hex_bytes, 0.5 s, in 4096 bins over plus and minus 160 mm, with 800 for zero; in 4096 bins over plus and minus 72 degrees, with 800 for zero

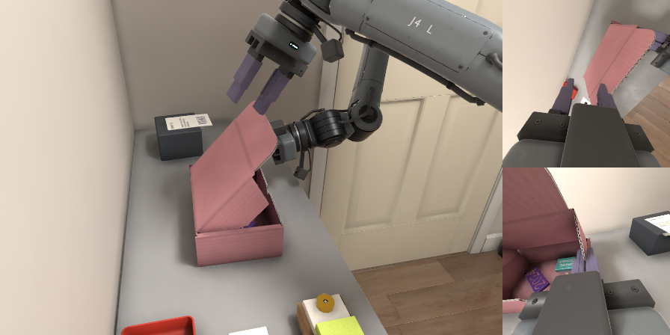R -32 403 712, -96 19 -18, -19 -2 98, 6. L -4 228 581, -53 84 -12, 75 53 40, 46. Camera 497, 0 52 85, 100 0 0

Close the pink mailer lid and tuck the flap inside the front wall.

7FF800800801805801FF18D0967953729806983827
